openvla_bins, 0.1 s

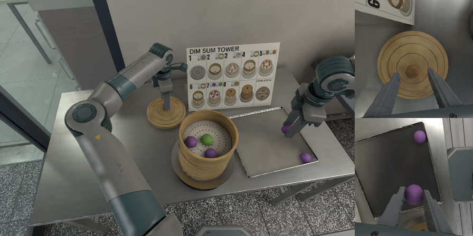R 396 40 707, 2 57 82, -20 81 -56, 37. L -55 -74 914, 1 57 82, 27 79 -55, 58. Base. Camera 802, -1 -57 -82

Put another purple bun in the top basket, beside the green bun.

115 122 116 127 124 122 72 128 128 128 128 128 128 116 128 128 128
